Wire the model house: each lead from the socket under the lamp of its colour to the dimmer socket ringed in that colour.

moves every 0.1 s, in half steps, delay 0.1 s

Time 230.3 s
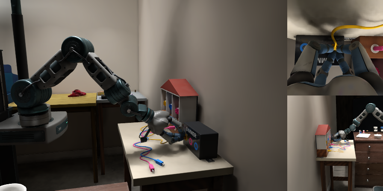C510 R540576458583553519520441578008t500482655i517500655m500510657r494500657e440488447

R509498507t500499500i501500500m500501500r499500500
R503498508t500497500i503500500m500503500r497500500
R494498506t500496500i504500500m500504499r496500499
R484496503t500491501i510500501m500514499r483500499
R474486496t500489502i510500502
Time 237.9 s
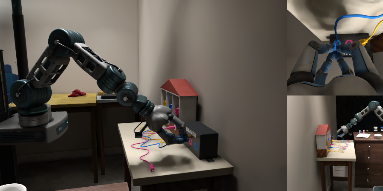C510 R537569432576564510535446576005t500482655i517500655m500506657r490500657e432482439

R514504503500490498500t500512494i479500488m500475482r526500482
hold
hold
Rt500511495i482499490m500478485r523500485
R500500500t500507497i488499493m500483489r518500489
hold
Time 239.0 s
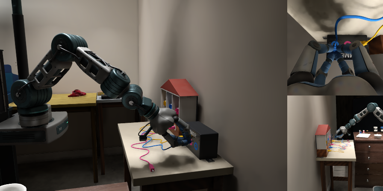C510 R540572434574565516530446579007t500481656i518500655m500507657r489500658e436487436

R508520503499498508500
R508514501498498506500
R508508501
R508504501
R510502501
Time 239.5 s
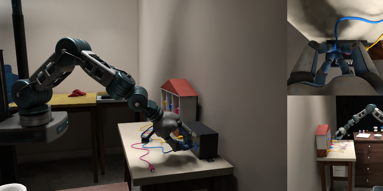C510 R542576434570570517532449580007t500481656i518500655m500507657r489500658e439490436

R510500501
R508500503
R508500503
R510500503500500496500
R512500505501500492500t500511495i482499490m500478485r523500485
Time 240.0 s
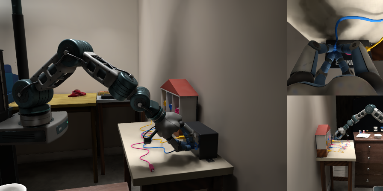C510 R543577434570570517532449580007t500481655i518500655m500507657r489500658e441491436

R513500507503500488500t500514493i478499487m500474482r527500482
R510500505503500484500t500516491i474499484m500471478r531500478
R513500507504498480500t500518490i471499482m500468475r534500475
R517500509504498478500t500520488i468499478m500465471r537500471
R519500509504500480500t500521488i467499477m500464469r538500469
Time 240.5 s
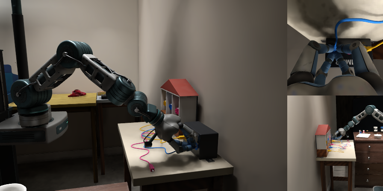C510 R545577435576562518527444579005t500482655i518500655m500506657r490500657e440493435

R519498513503500482500i467499477
R523498514503500486500i467499477
R525498514
R525498514501498492500
hold
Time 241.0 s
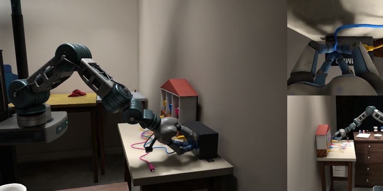C510 R545577435583553518522440577004t500483655i517500655m500506656r490500657e440495433

R525498514
hold
Rt500516491i475500484m500472478r530500478
R519498512t500506497i491500495m500490494r511500494
R513498511t500499500i501500500m500501500r499500500
R509498511t500497500i503500500m500503500r497500500
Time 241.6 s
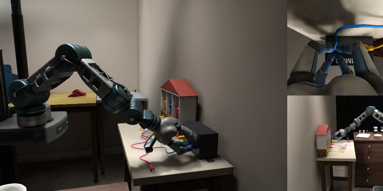C510 R545576435583552519521440577005t500482654i518500654m500506657r489500657e440495433

R501500510t500496500i504500500m500504499r496500499
R492500507t500490502i510500502m500517500r484500500
R482496501t500488502i511500502r482500500
R474486496t500489502i505500502m500513500r483500500
R469476490500502500500t500495501i500500501m500506500r493500500
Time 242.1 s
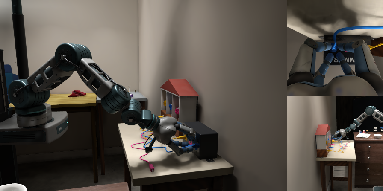C510 R544576436584551520519439577030t500471656i527500656m500520657r477500657e439495433

R473476492500512502500t500504501m500503500r501500500
R477484494500524504500t500507500
R478488496500532506500t500506500
R473490492498538506500
R471492492498538506500
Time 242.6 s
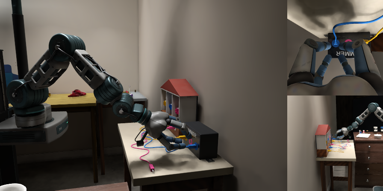C510 R537571433585553507531440573036t500472657i527500657m500527657r472500657e433486437

R471494492500538506500
R471496490501540508500
R471496488501540508500
R471498490500540506500
R473500488500540506500
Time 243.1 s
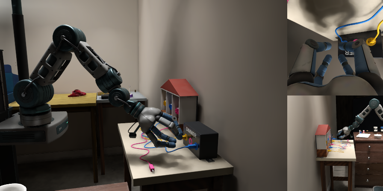C510 R529570430579558479557442558035t500473657i527500657m500527657r473500657e431477451

R473500486502540506500
R473498484502540506500
R471500484502540506500e515502535
R471504484502540506500e517506531
R473504484502540504500
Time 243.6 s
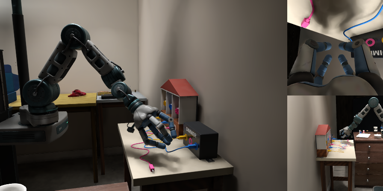C510 R521570425565562456576445533035t500473657i527500657m500527657r473500657e434475461

R475504484502540504500
R475506484504540504500
R475506484504540504500
R475508484504540504500
R477510484504538504500
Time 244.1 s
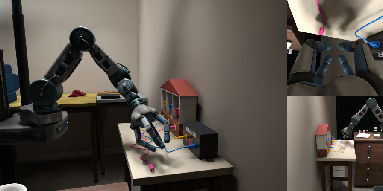C510 R514571421544566439585447503035t500473657i527500657m500527657r473500657e440477467

R478510482504538504500
R480512481506538504500
R487514485504532502500
R491514487504526502500
R493514491502518502500
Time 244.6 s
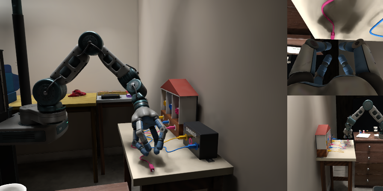C510 R508574416520570431582449472035t500473657i527500657m500527657r473500657e447481470

R497510492502510500500
R500506496500504500500
hold
hold
hold
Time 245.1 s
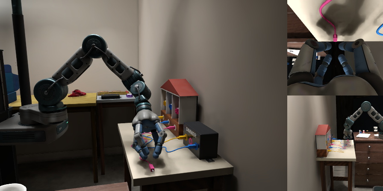C510 R507576414513571431579450464035t500473657i527500657m500527657r473500657e451484470

hold
R500510498
R500522496
R500526494500498500500
R502522496
R500518498
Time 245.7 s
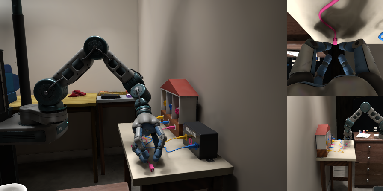C510 R507580414513571431579450465035t500473657i527500657m500527657r473500657e452485469

R500514500
hold
hold
hold
R500504500t500505500i496500500m500496500r504500500
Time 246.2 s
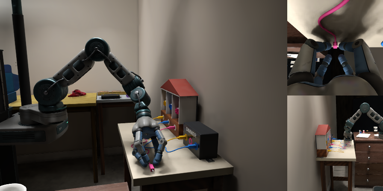C510 R507583413514571431579450465035t500473657i527500657m500527657r473500657e453487469

R502506500
R502508500t500505500m500496500r504500500
R500508500t500505500i496500500m500495500r504500500
R500508500t500505500r504500500
R500508500t500505500i496500500m500495500r504500500
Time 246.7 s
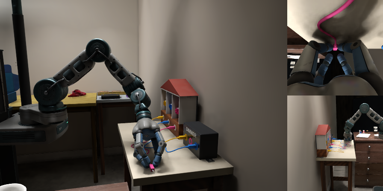C510 R507585413514571431579450465023t500480658i522500657m500521657r478500657e454488469

R500508498t500499500i502500501m500495500r504500500
R500508498500500500500m500495500r504500500
R500510498m500495500r504500500
Rm500495500r504500500
Rm500495500r504500500
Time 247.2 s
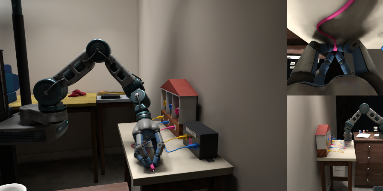C510 R507585413514571431579450465014t500481657i521500656m500515657r483500657e455488469

R500512498m500495500r504500500
Rm500495500r505500500
Rm500495500r505500500
R500510498m500495500r505500500
R500508498r506500499
R500504500t500503499i496500499m500491495r509500496
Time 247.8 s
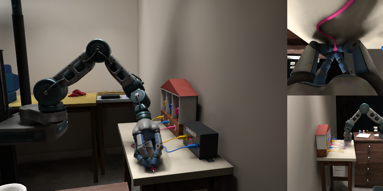C510 R507585413514571431579450465009t500481657i521500656m500509659r488500659e455488469

R500498500t500513494i482500491m500477485r522500486
R502488504500494500500t500521488i470500481m500465473r534500474
R505478510498488500500t500521487i469500480m500466472r534500473
R511472517498476500500t500514492i477500487m500474481r526500482
R516472521498466500500t500512493i479500488m500475482r525500483
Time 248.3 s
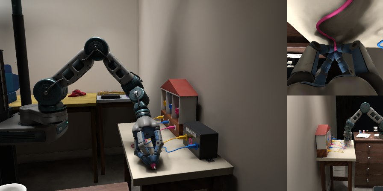C510 R508582415518570431581450470003t500484655i519500656m500506657r490500658e453486469

R518474523498462498500t500513493i477500486m500474481r527500481
R518478525498462498500t500515492i475500485m500472480r529500480
R520482526498462498500
R520484526498462498500
R520484526498462498500
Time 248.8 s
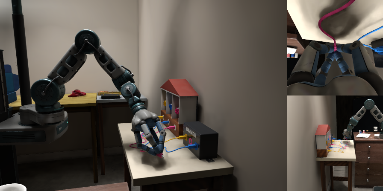C510 R514576421541569440586449500004t500484656i519500656m500506657r490500658e444479468

R522484526498460498500
R522486526498460498500t500514493i476500486m500474481r527500481
R522488526500462498500t500516491i473501483m500471478r530500478
R524488526500462498500t500518490i470501481m500468475r533500475
R524490526500462498500t500513493i476501486m500474481r527500481
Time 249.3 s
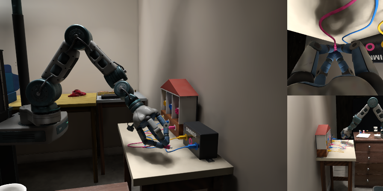C510 R520572429561567457579447530004t500484656i519500656m500506657r490500658e436475463

R524492526500460498500t500516491i473501483m500471478r530500478
R524492524500460498500t500518490i470501481m500468475r533500475
R524492524500460498500t500520488i467501477m500465471r536500471
R524492524500462496500i467501477
R524494524500462498500i467501477
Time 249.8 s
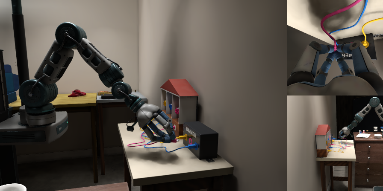C510 R527570437573565480563447557003t500484655i519500656m500506657r490500658e431474456

R526494522500460498500i467501477
R528496520500460498500
R528498520502462498500
R523498516502466498500
R519500513502472498500
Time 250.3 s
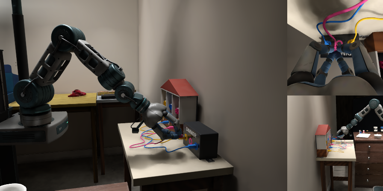C510 R534569443577564506539446574003t500484655i519500656m500506657r490500658e431478447

R517502507500482498500
R512504505500490500500t500517490i470501480m500468474r533500475
R506502504502494500500t500513493i477501486m500474481r527500481
Ri476501486r527500482
Ri476501486
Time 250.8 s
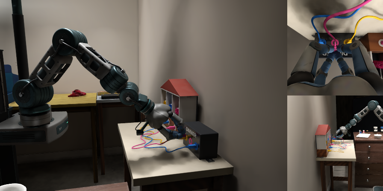C510 R537569445576563516529445578003t500484655i519500656m500506657r490500658e434482443

Ri476501485
Ri476501485
R502504500i474502484m500473480r528500480
R502512500498502502500t500514493i474502484r529500480e502510500
R504520502498502506500i474502484
R502524502499502508500i474502484
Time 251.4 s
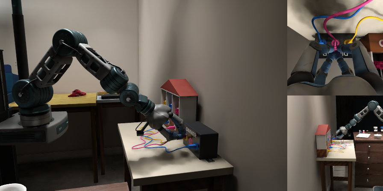C510 R537570445576563516530445578003t500483656i519500656m500506657r490500658e434483442

R506524502497502508500i474502484
R508520501496502506500i474502484
R508512501498502504500i474502484
R508508503i474502484
R508504501i474502484
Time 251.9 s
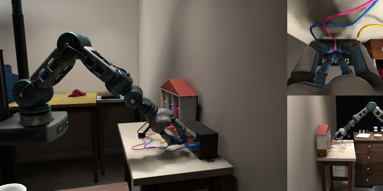C510 R539576445572568513534449579004t500483656i519500656m500506657r490500658e438485444

R508502501i474502484
R510500501i474502484
R510500503i474502484
R508500503i474502484
R510498503500500498500t500515492i472502482m500471478r530500478
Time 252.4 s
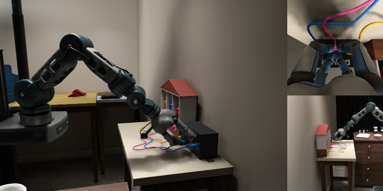C510 R541576446572569513535449579004t500483656i519500656m500506657r490500658e440486444

R512500503501500492500t500518490i469502479m500468474r534500474
R512500503503500488500t500520488i466502475m500465470r537500470
R512500505503500484500t501521487i464502474m500463468r538500468
R515500507502500480500i465502474
R519500507504500480500i465502475r538500469
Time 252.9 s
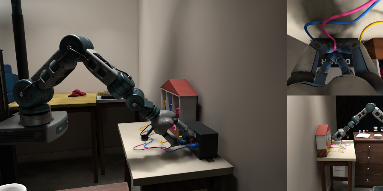C510 R542576446576564514531446578003t500484655i519500655m500506657r490500657e440487443

R521498508504498480500i465502475m500464469
R521498510503498484500i465502475
R525498512501500486500t500522487i466500477
R527498512501500490500
hold
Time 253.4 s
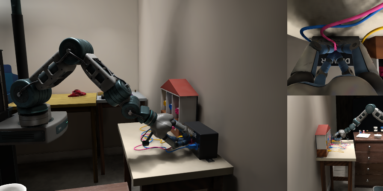C510 R543577446583554515525441577002t500484655i518500655m500506657r490500657e440490441

hold
R521498510t500517490i473500483m500471478r530500478
R515498509t500506497i490500495m500489494r511500494
R509498509502498494500t500499500i501500500m500501500r499500500
R505498508t500497500i503500500m500503500r497500500
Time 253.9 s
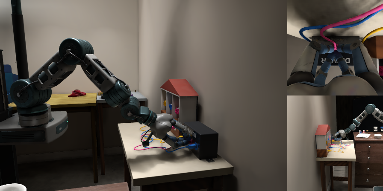C510 R543576446584553515524440576004t500483655i520500655m500507657r489500658e440490441

R494498506t500496500i504500500m500504499r496500499
R484496503t500489501i511500501m500518499r486500499
R474488498t500487502i511500502m500517500
R467476493t500488502i505500502
R459462489t500498501i498500501
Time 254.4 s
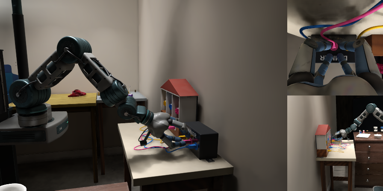C510 R539574447585551516522439576034t500470657i531500657m500523657r476500657e438489441

R453458490t500505500
R455462489m500501500
R465472493500500500500m500501500
R482486497
R494496500
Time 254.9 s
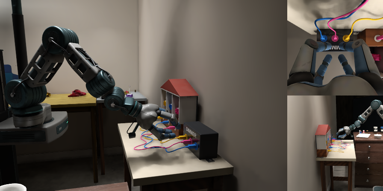C510 R529565444585551516522439576035t500473657i528500657m500527657r473500657e427480440

R500500502
R500500504
hold
R490490499t500488500i512500500m500512500r488500500
R469476494t500476500i524500500m500524500r476500500
